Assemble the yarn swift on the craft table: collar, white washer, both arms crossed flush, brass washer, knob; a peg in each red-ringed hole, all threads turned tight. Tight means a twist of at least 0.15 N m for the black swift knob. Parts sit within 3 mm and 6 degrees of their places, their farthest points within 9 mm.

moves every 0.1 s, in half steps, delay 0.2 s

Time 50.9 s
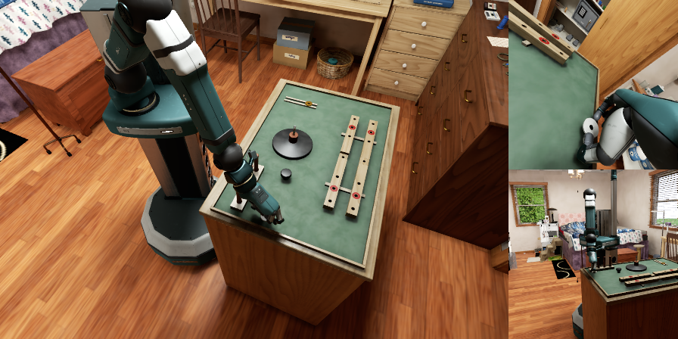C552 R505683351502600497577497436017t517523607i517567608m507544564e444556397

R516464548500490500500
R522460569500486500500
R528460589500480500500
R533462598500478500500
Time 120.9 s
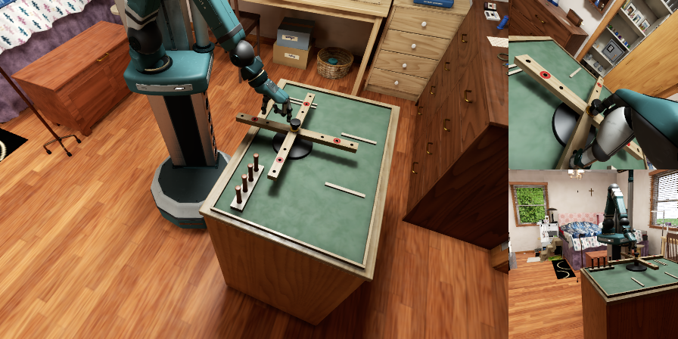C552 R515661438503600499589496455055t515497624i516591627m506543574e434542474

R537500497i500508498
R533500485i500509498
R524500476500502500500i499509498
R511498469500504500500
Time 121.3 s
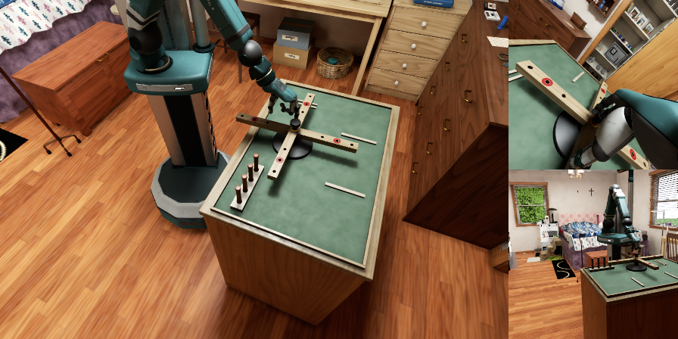C552 R522661439503600499591496458056t515497624i518593626m506543574e438544474

R501498468500506500500i498504499
R489500470500508500500i498501500
R479500477i497499500
R472500485499506498500i497496501
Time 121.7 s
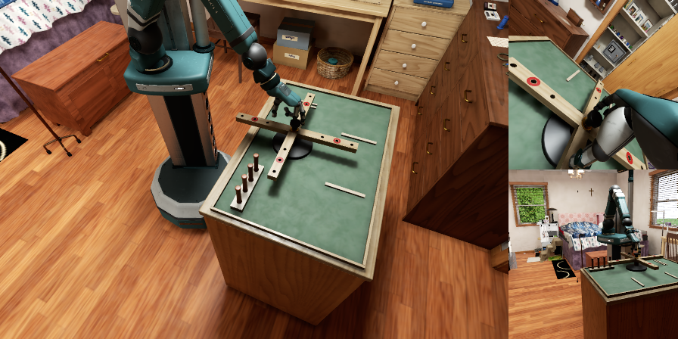C552 R523661433503600499589497455061t515497624i517602624m506543574e440546471

R468500494i497495501
R466500504500502500500i498493502
R468500517i500492502
R477500525500498500500i502491502
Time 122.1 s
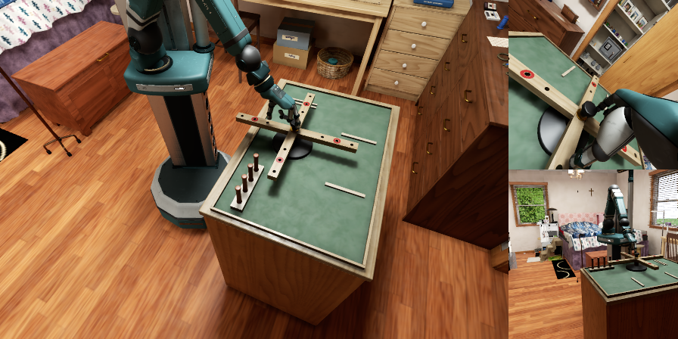C552 R518661431504600498588496452061t515497624i513603624m506543574e437545471

R487502531501496502500i503492502
R500502534501492502500i504495501
R511502535500492500500
R524502528500492500500i504502500
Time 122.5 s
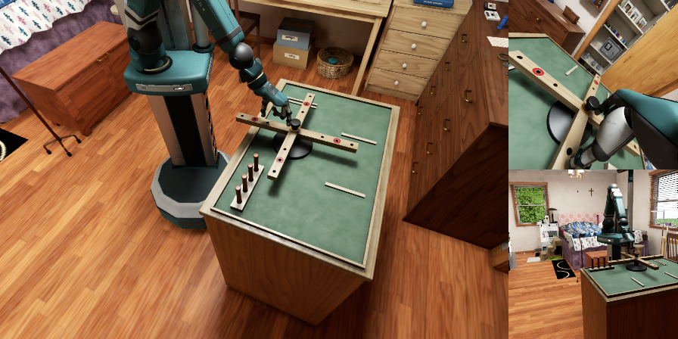C552 R514661435504600499588496453056t515497624i512593626m506543574e434543473

R530502518500492500500i503504500
R533500508i502506500
R535498498i501509499
R531498486i500510498
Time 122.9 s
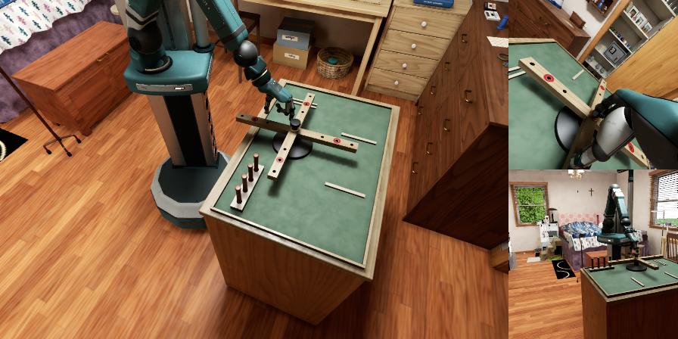C552 R518661440504600498590496458054t515497624i517589627m506543574e436543474

R524498476500502500500i499509498
R513500469500504500500
R500500466500506500500i498504499
R489500470500508500500i498501499
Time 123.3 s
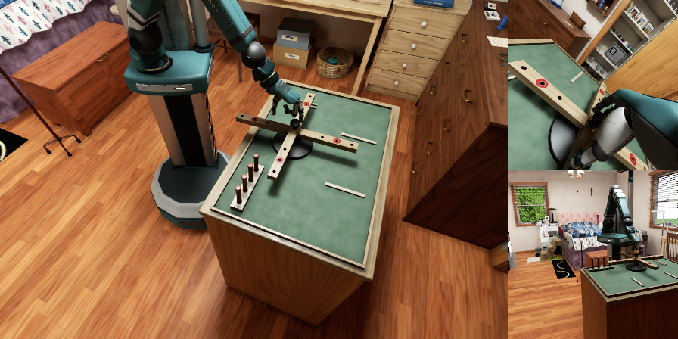C552 R524661437503600498590496457059t515497624i518599625m506543574e439545473

R479500477i497499500
R472500485500506500500i497496501
R468500494i498495501
R467500506i499493502
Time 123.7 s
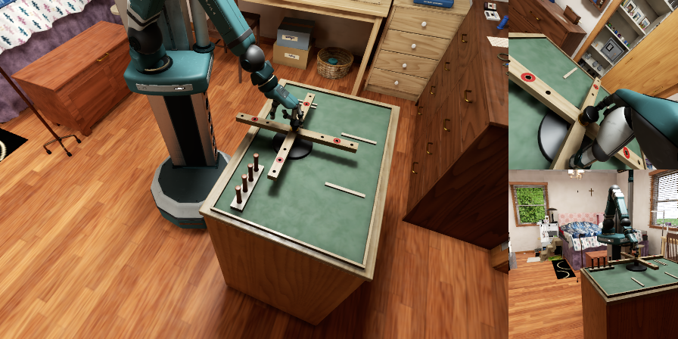C552 R522661431503600498589496454061t515497624i516603624m506543574e439546471

R468500517i500491502
R477500525500498500500i502491502
R487502531500496500500i503492502
R500502534500492500500i504495501
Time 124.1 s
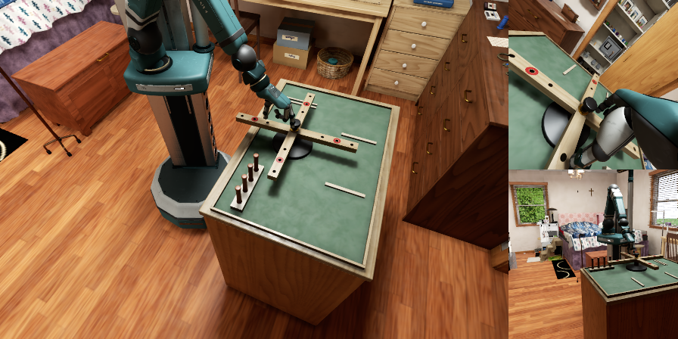C552 R515661432503600498588496452058t515497624i512599625m506543574e436544471

R512500532500492500500i504499501
R524500528500492500500i504502500
R528500519500494500500i503504500
R522500511500496500500i502507499
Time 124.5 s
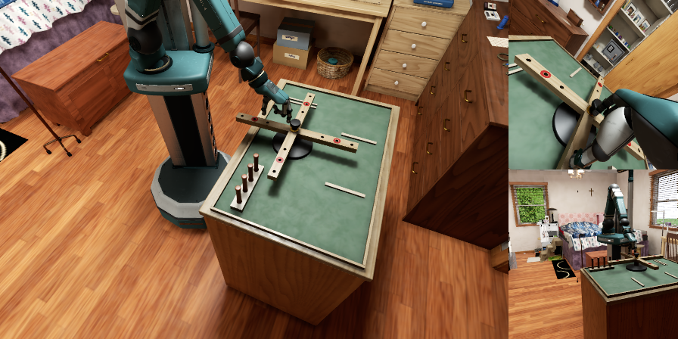C552 R516661439504600498590496456054t515497624i516589627m506543574e435543474

Ri500509499
Ri499509498
R500498500i499508498
Ri498507498
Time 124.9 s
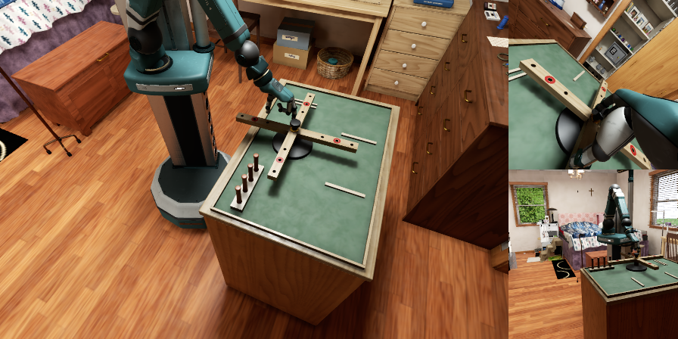C552 R519661440503600499591496458056t515497624i518593626m506543574e436543474

R501498497500500500500
R511498494i497505499
R524498490i497505499
R528498481i496504499
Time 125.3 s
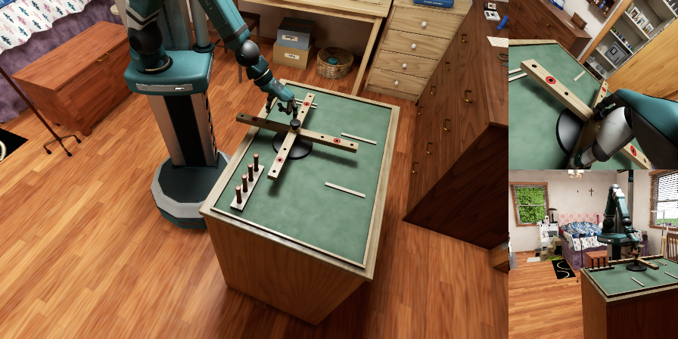C552 R519661441503600499591497458058t515497624i517597625m506543574e437543474

R522498473500502500500
R510500468500504500500
R500500466499506498500i498500500
R489500470499508498500i499498500
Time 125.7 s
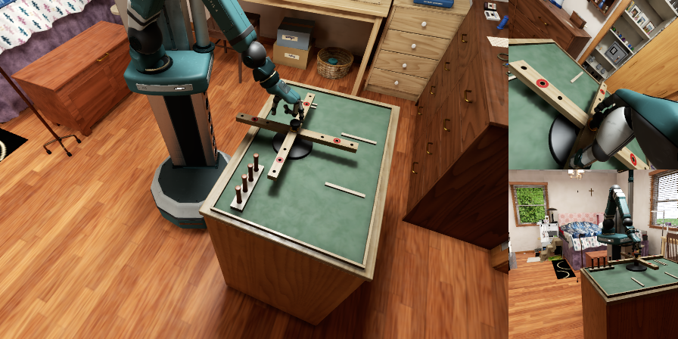C552 R524661437503600499590497457060t515497624i515601625m506543574e439545473

R480500474500508500500i499496500
R471500483500506500500i500495501
R468500494500504500500i500495501
R467500506i501494502
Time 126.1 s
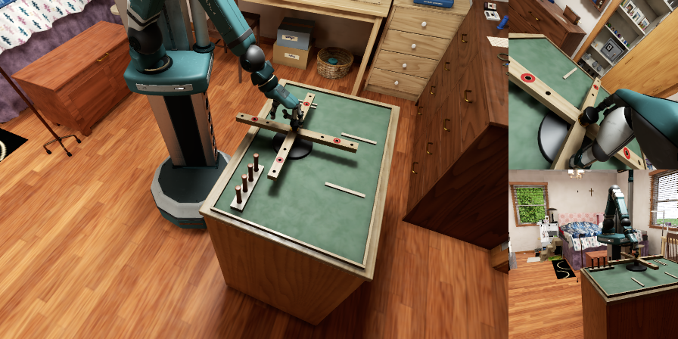C552 R522661431503600498588496453060t515497624i514601624m506543574e439546471

R467500515i502492502
R474500524500498500500i503491502
R485500532500494500500
R500502536501492502500i504496501
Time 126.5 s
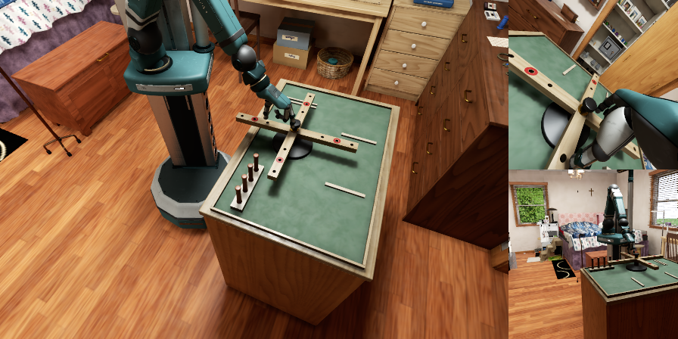C552 R515661433504600498588496452057t515497624i512596625m506543574e435543472

R513500534500492500500
R521500527500492500500i503502500
R528500519500492500500i502504500
R533500508i501507500
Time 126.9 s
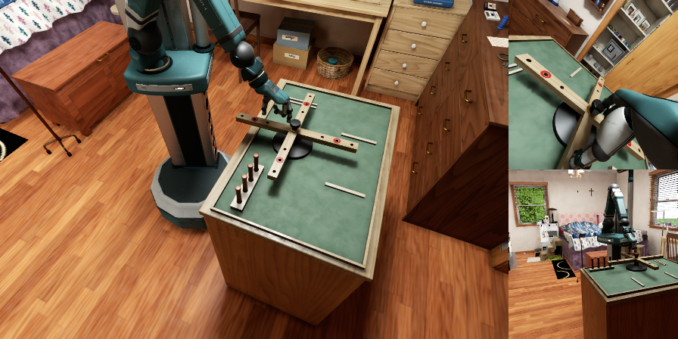C552 R515661438504600498589496455054t515497624i516590626m506543574e435543474

R537500497i500509499
R531500486i499509498
R524498476500502500500i499508498
R512500471500504500500i498506498
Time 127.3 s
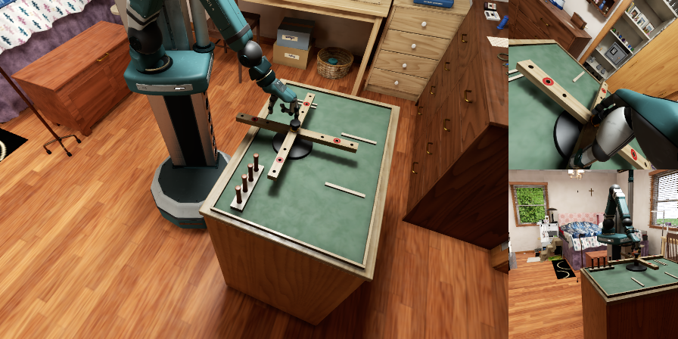C552 R522661439503600499591496458056t515497624i518594627m506543574e438544474

R501500468500506500500
R490500472500506500500i497500500
R481500476499506498500
R471500483499506498500i498496501
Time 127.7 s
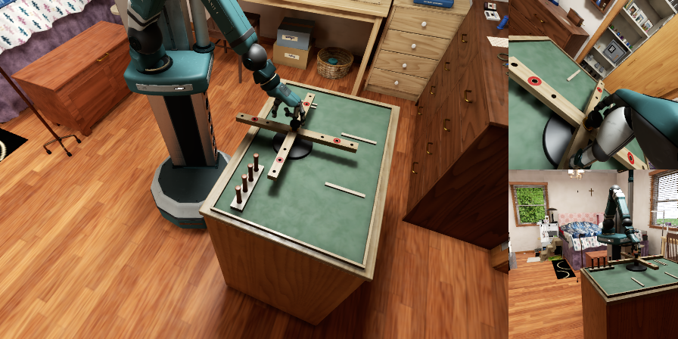C552 R524661433503600498589497455060t515497624i516602624m506543574e440546471

R467500492500506500500i499495501
R466500504i499493502
R469500514i500491502
R477500525500498500500i502491502
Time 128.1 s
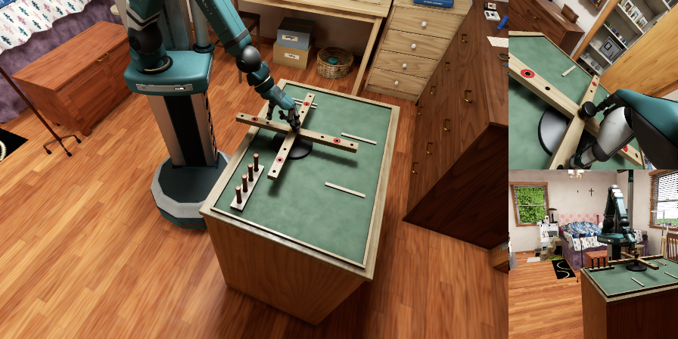C552 R519661431504600498588496452061t515497624i513603624m506543574e438545471

R485500532500494500500i503492502
R498502535501492502500i504495501
R511500535501492502500i504499501
R522500529500492500500i504502500
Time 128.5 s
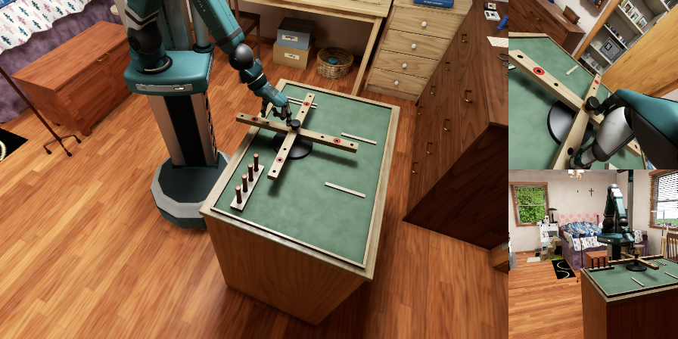C552 R514661436504600498588496454055t515497624i513591626m506543574e434543473

R528500519500492500500i502504500
R533500508i501505499
R535500498i500507499
R531500486i499508498
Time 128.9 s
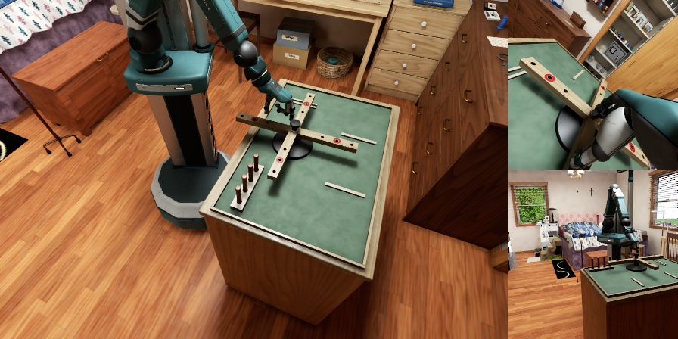C552 R518661440503600498591496458054t515497624i517590627m506543574e436543474

R524498476500502500500i499507498
R513500469499504498500i498506498
R500500466499506498500
R489500470500508500500i498502500
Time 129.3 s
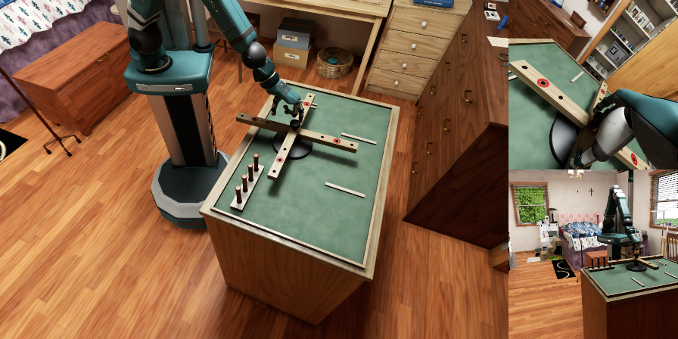C552 R524661437503600499590497458058t515497624i517597625m506543574e440545473

R480500474i498499501
R471500483500506500500i498497501
R467500492i499495501
R466500504i500493502
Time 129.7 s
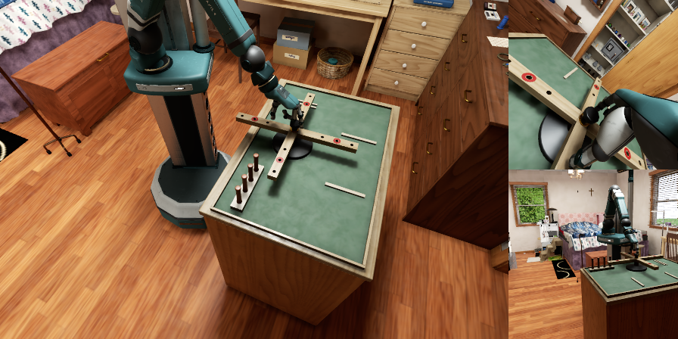C552 R522662431503600498589496454061t515497624i515603624m506543574e440546470

R469500514i501491502
R478500514i502490503
Ri503488503
Ri504490502
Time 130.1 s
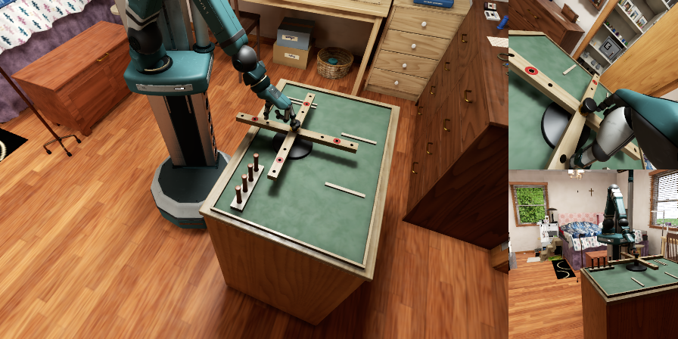C552 R516661432504600498588496452061t515497624i512604623m506543574e436544471

hold
Rt500505500i502495500
R496492502500500500500t500512500i501489500
R492482497t500512500
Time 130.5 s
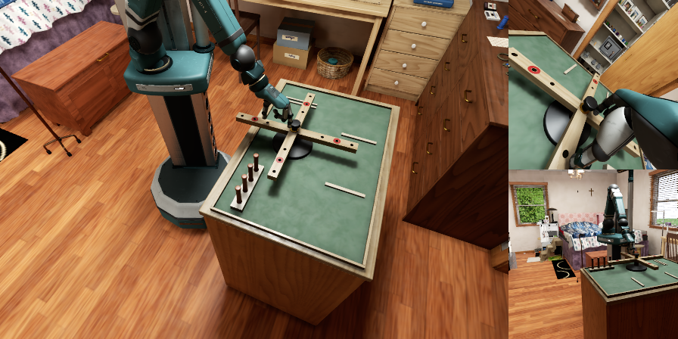C552 R515661432503600498588496452055t515497624i514592626m506543574e435543472

R503478496496494502500t500511500i500490500
R519482497491486505500t500509500i500496500
R535490498486476507500t500503500i500497500
R544496498482470509500t500503500
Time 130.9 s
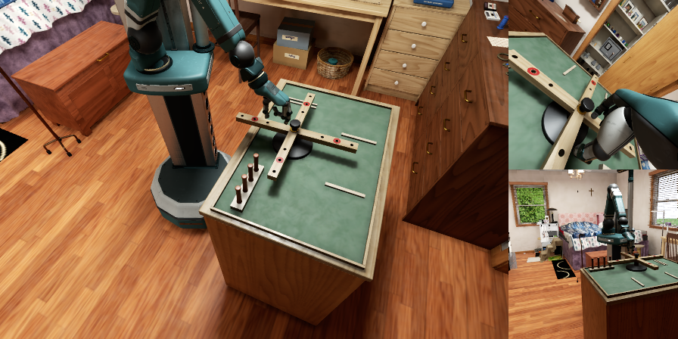C552 R515658432503600496589496454035t515511624i515580626m506543574e433542472

R549498499480466508500t500500499i500497500
R549500499480466508500t500506500i500492499m500500499
R545502499481470507500t500501500i500500499m500501501
R536504500485476506500i500502500
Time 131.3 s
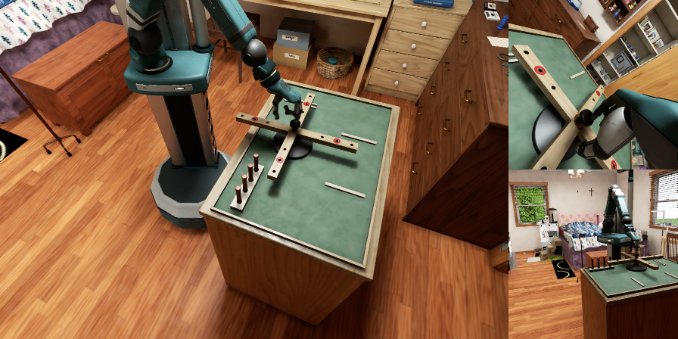C552 R524657431498599483597497475030t515515624i515577626m506543574e438545472

R523514501488484504500m500500501
R512524501494492501500t500504500i500496500
R504522500t500505500
Rt500505500i500495500
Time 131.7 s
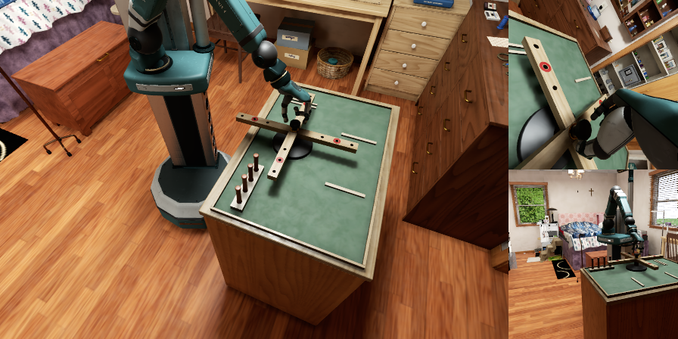C552 R530660430497596473600500491028t515517624i515576625m506543574e444549470

Rt500504500i500495500
Rt500499500i500495500
Ri500495500
Rt500504499i500497499
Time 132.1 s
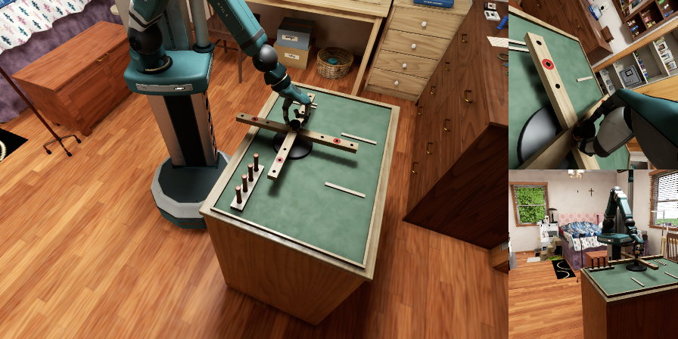C552 R531661430498596473600500491021t515520624i515571625m506543574e445549470

Rt501511498i501491498m500500498
Rt501516497i502486496m500500497
R500500500502502499500m500500497
R500498500506508499500t501515497i502486496m500500497
R499498498511514499500t502515497m500500497
R500498496515520499500m500500497
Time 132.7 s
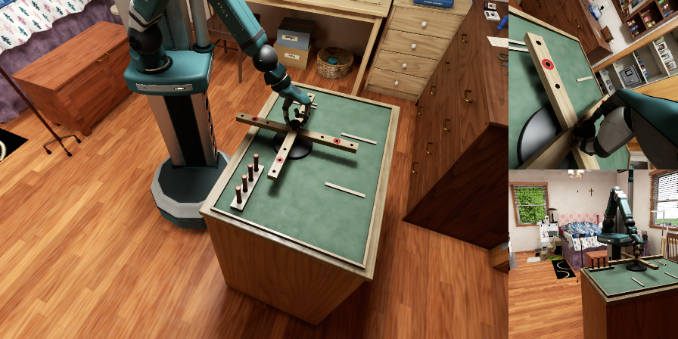C552 R531661430498596473600500490019t515522624i515568625m507543572e445549470

R500498496521526496500t503517497i501485496m500500497
R497498495521532493500t504517496i502484496m500500497
R497498495523534493500m500500497
R497500495523534493500i502484496m500500497
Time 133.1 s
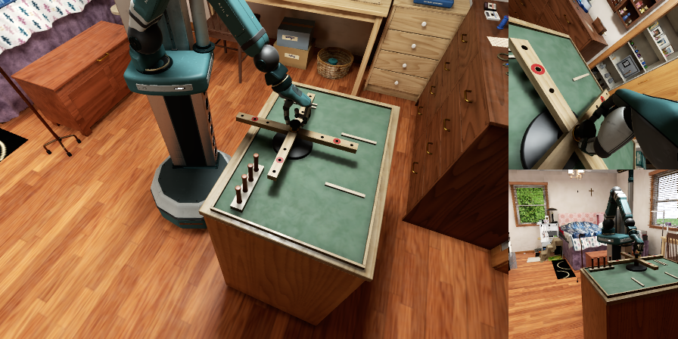C552 R531661430496599484597500477019t513521624i516568625m507543568e445550469

R497500495520532492500
R497500495516528492500
R496500497512520494500t507517497m500501499
R496500497509514495500
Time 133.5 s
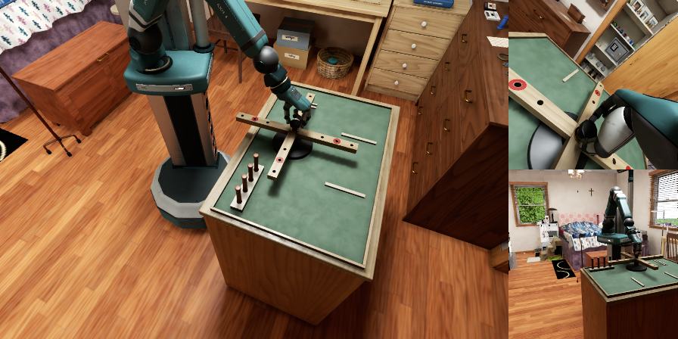C552 R531661430500600500589500455019t512522624i516569625m507543564e445550469

hold
hold
R499500498504506498500
R496500497506512495500
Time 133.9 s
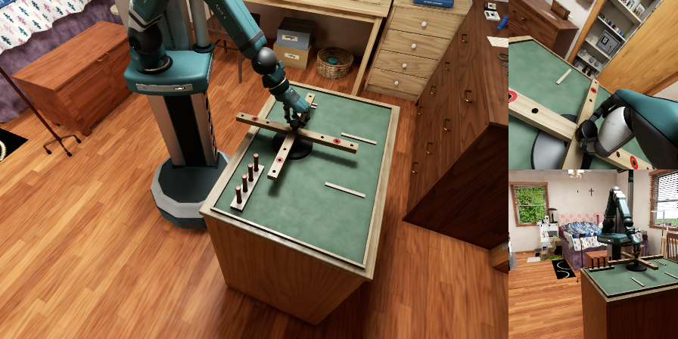C552 R531661430504600506584500445019t512522624i516569625m507544563e444549468

R496500497510518493500t508517496m500501499
R495500496513524491500
R494502497518530486500
R494502497519534481500
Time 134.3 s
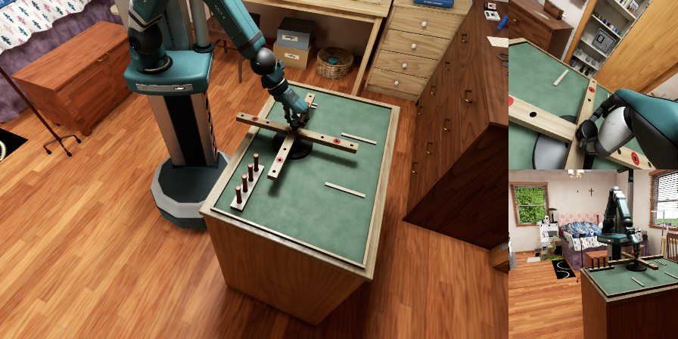C552 R531661430508599510580500440020t512522624i516569625m507545563e444549468

R491502496520536478500
R490502494520534478500
R491502496517530480500
R492502497512524480500
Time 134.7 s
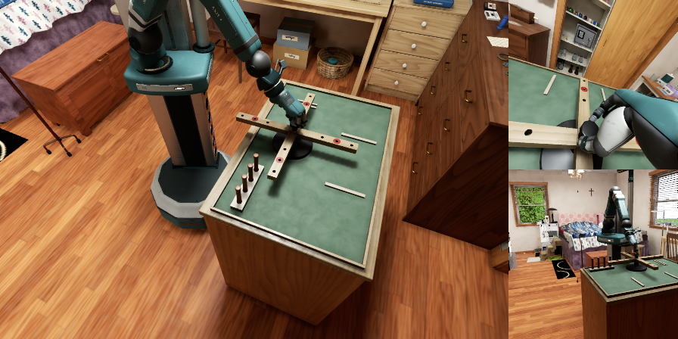C552 R530661430526594520562500422019t516523624i516569625m507545563e443549468

R492502497510518484500
R494500497506512490500
R495500496504506495500
R495500496
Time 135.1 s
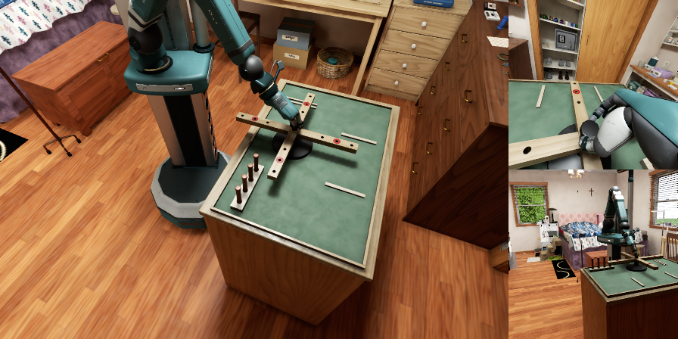C552 R530661430540589523550499414018t515524624i516569626m507545563e443549468

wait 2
Rt503507499i500492498
Rt499500500i500499500
Rt500498500i500502500
Rt500496500i500504500
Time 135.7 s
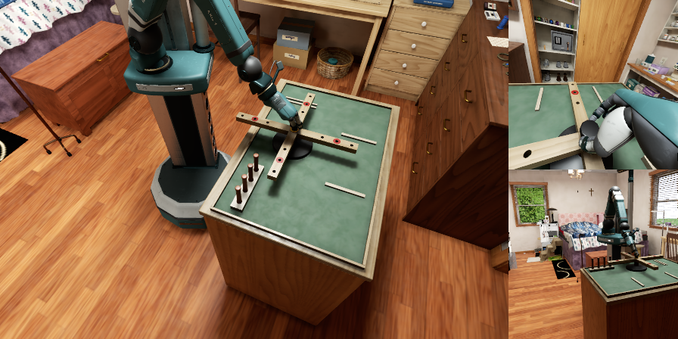C552 R530661430542588523548500412019t515524624i516570626m507545563e443549468

Rt501493500i500507500m500499503
Rm500499506
Rt500497500
Rt500499500i499501499m500500506
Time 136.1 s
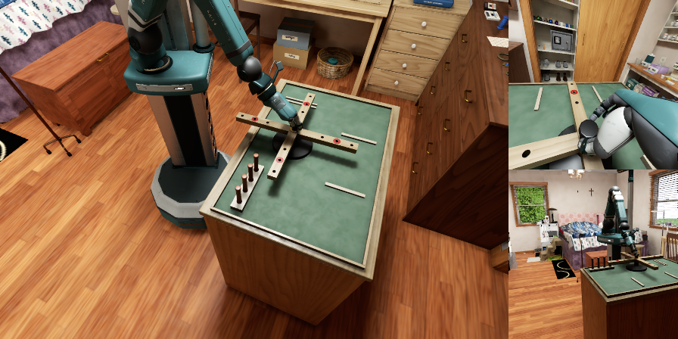C552 R530662429542588523548500412025t514520624i516574626m507545563e442549468

Rm500500505
Rm500499505
hold
hold
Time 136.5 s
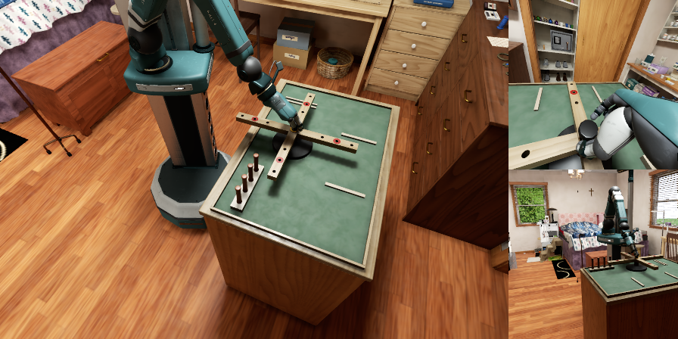C552 R530661429542588523548500412030t515516624i515578625m507544571e442549468

R500498500498498501500
R500498500497496504500
R503498501495490507500
R503498501491486514500
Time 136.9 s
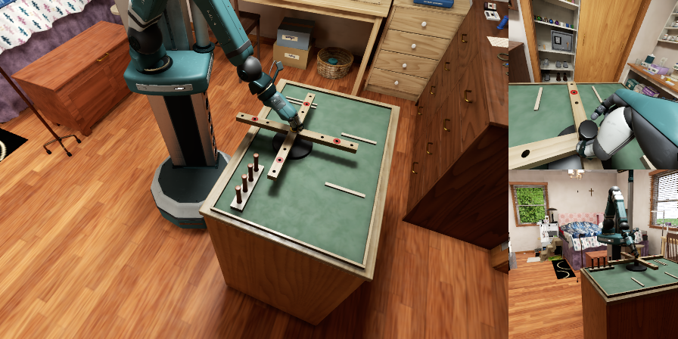C552 R530661429542588523549500413029t515516624i515578625m507543574e442548468

R503500501489478517500
R504498503484472522500
R506498503481466524500
R506498503477460525500
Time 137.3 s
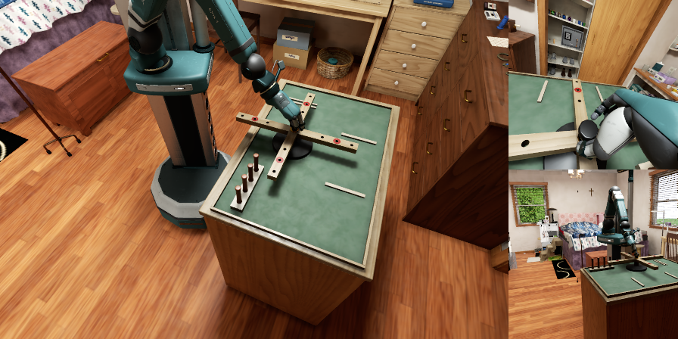C552 R530661429530593521559499419029t515516624i515578625m507543574e442548468

R506498503474456524500
R505498504473452521500
R504500507472452519500
R504500507470452516500
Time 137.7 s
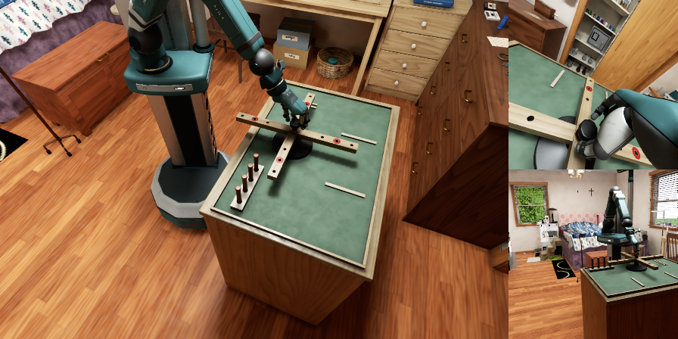C552 R530661429508599510580500440029t515516624i515578625m507543574e444549468

R504500507471454513500
R501500506472458510500
R501500506476466506500
R500500504479472504500
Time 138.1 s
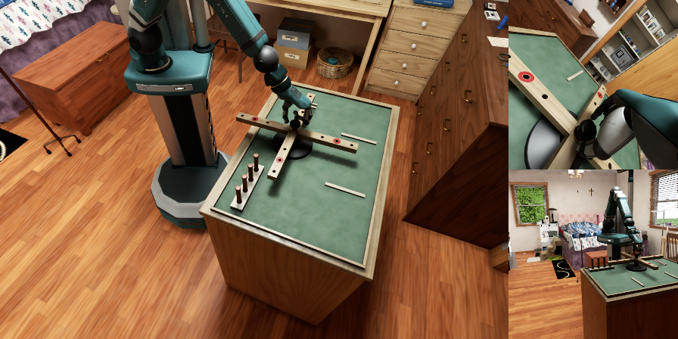C552 R531661430497599489595500470029t515516624i515578625m507543574e445549469

R500500504484478504500
R499500503488486502500
R499500503494492501500t500505500i500496500
hold
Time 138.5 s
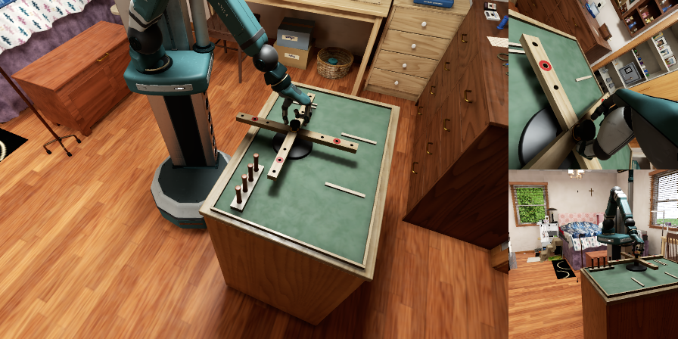C552 R531661430497597474599500490029t515516624i515578625m507543574e445549470

R500500500
Rt500504500i500496500
hold
Rt500498500i500497500
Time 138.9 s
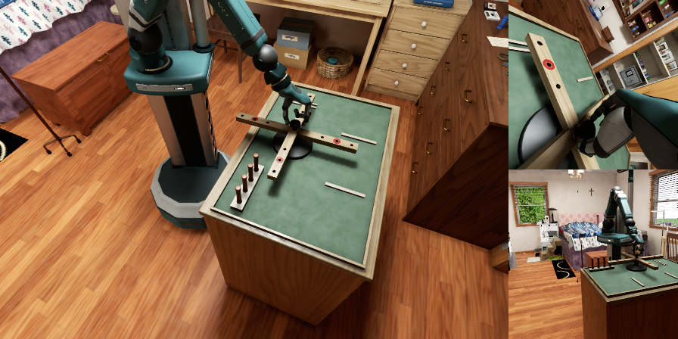C552 R531661430498596473600500491023t515520624i515574625m507543574e445549470

Ri500497500
Rt500501500i500501500
Rt501508499i501495499m500500499
Rt501515498i501489498m500500497
Rt501517496i502485496
Rm500500497
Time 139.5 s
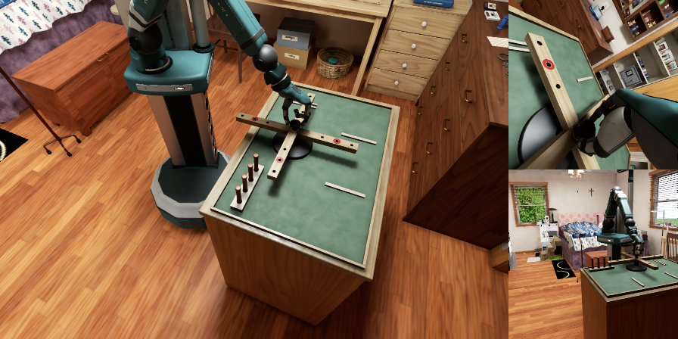C552 R531661430497596473600500491020t515522624i515570625m507543573e445549470

R500500500502502499500t501517496i502485496m500500497
R500500500504506498500m500500497
R499498498508510498500m500500497
R501498497512516498500m500500497
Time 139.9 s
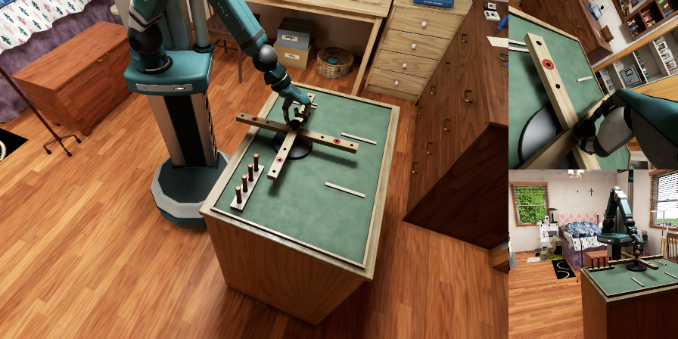C552 R530661430498596474599500490019t515523624i516570625m507543569e445549470

R501500497517522498500
R500498496521528496500t502511498i501490498m500500497
R499498494521530493500t503513498i501488498
R499500494519528493500t505515497i501487497m500501498
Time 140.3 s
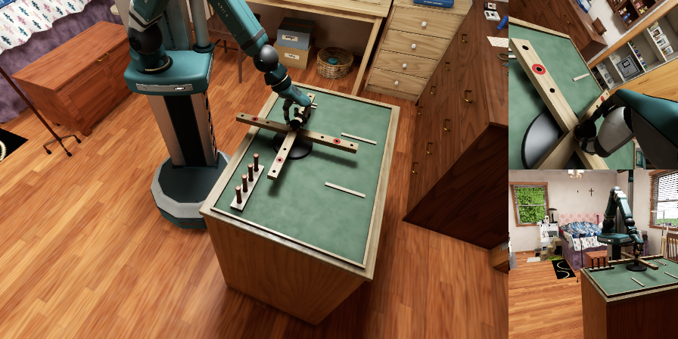C552 R531661430496599484597500477018t513523624i516569624m507543566e445549470

R498500496515522494500t505517496i501486496
R498500496510516497500t506517496m500501499
R498500496505510497500t507517496i501486497m500501499
Rt508517496i501487497
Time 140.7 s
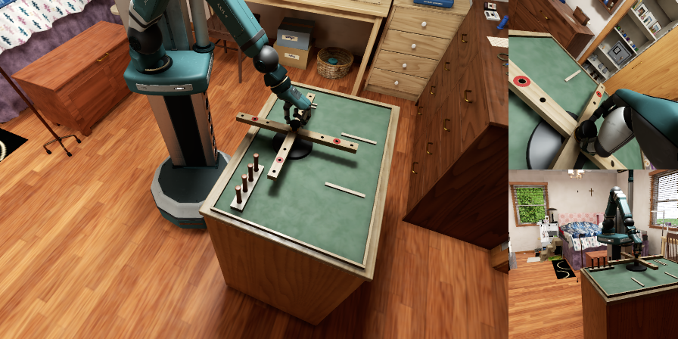C552 R531661430499600497592500460018t511523624i516568625m507544563e445550469

hold
hold
hold
Rt509517496
R497500495
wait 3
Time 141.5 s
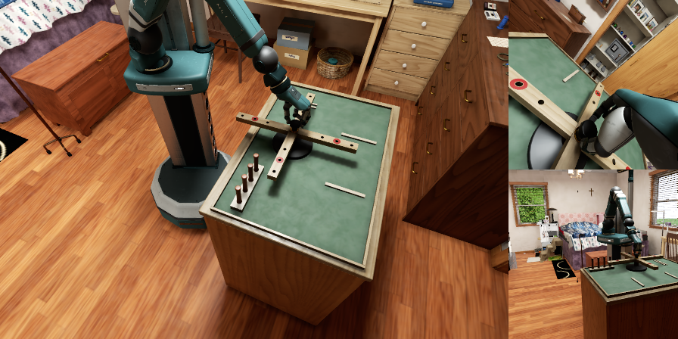C552 R531661430500600498591499458019t512523624i516569625m507545563e445549469

R498500496503504501500t509517496
R497500495506510499500
R497500495509516495500
R497500495512520492500
R496500493512520492500
